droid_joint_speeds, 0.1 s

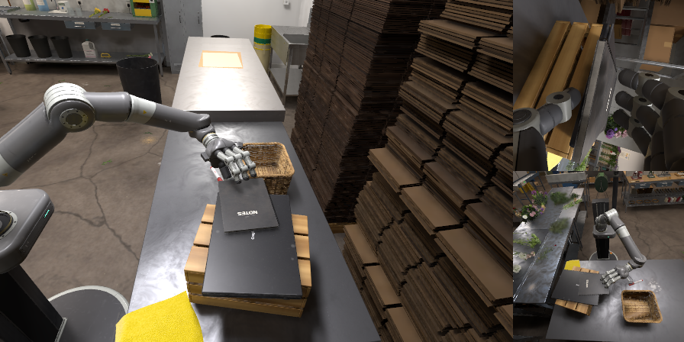R joints -16 48 14 72 -118 100 85, 809 47 197, 48 -83 -28, 18 -22 96, 45, tips 0 -35 176, 30 33 178, 0 33 178, -30 33 178. Torso joints 788. Camera 726 -627 761, 15 78 -61, 99 -14 6

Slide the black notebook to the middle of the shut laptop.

[0.25, 0.07, 0.53, -0.46, 0.27, 0.12, -0.46, 0.70, 0.000, 0.000, 0.000, 0.000, 0.000, 0.000, 0.000, 0.000, 0.000, 0.000, 0.000, 0.000, 0.002]
